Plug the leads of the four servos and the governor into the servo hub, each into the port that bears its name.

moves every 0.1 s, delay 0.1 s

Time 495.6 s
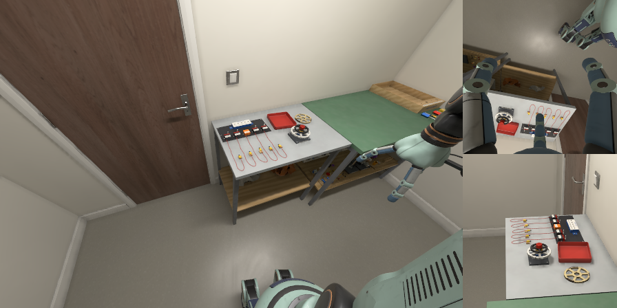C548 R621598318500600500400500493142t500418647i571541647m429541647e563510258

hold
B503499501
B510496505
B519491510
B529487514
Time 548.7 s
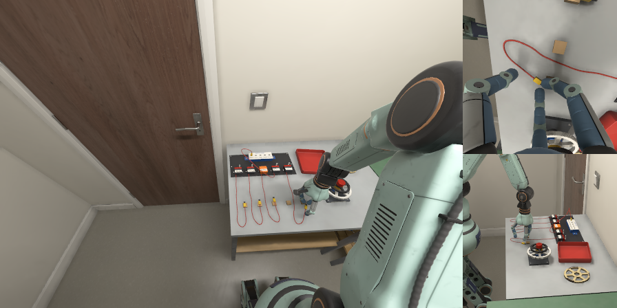C548 R584662325499600495532505595031t500452647i510505647m490505646e567524288

R501497500501518500500
R501497499500518500500
R500497499500518499500
R500497499501517499500
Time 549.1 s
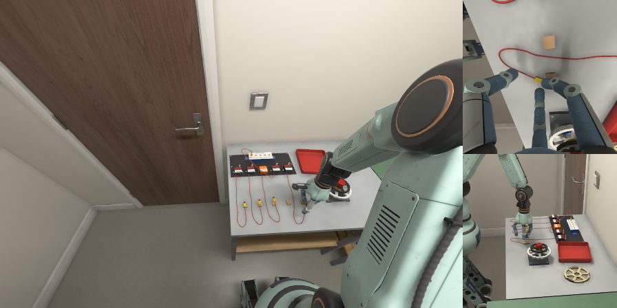C548 R585660325499600496557504582031t500452647i510505647m490505646e567523286

R500497499501517499500
R500497499501517500500
R500498500501517500500
R500498499501518499500
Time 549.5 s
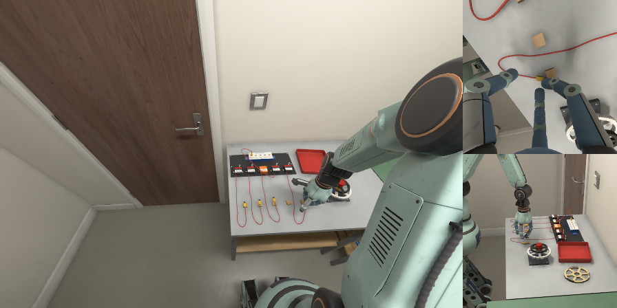C548 R584659325499600498576502565031t500452647i510505647m490505646e567522285

R500497499501518499500
R500498499500518500500
R501499499500517500500
R500499500500517500500
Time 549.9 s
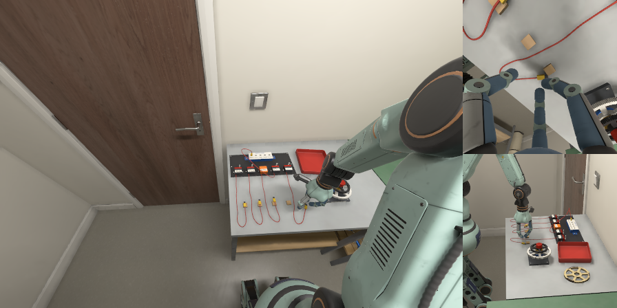C548 R585658325499600499591501541031t500452647i510505647m490505646e566521283

R500498500500518500500
R500498500500517499500
R500499499500517499500
R500499499500518500500
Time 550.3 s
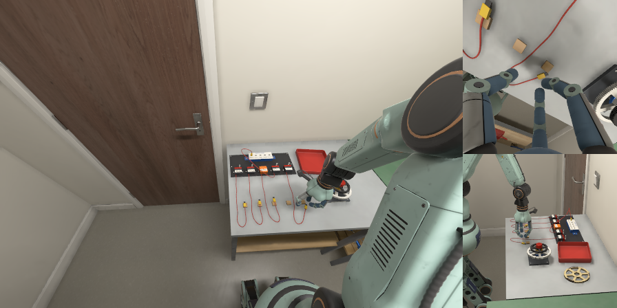C548 R585657324500600499599501515031t500452647i510505647m490505646e566521283

R500499500501518500500
R500499500501517500500
R500498499500517500500
R500499500500514500500
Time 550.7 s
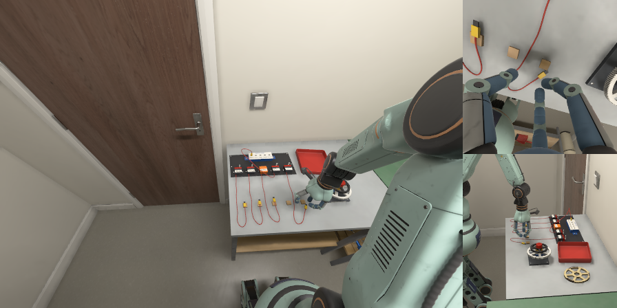C548 R585657324500600500599500488031t500452647i510505647m490505646e566520282

R500499500500510499500
R500500500500506499500
R500500500500504500500
hold
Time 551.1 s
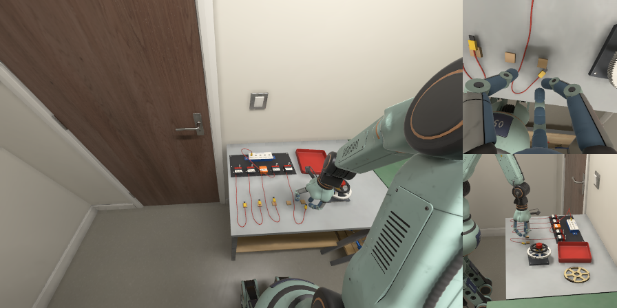C548 R585657324500600500596500472031t500452647i510505647m490505646e565520282

hold
hold
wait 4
Rt500498501i503502501m496502502
Rt500490502i517511505m482511506
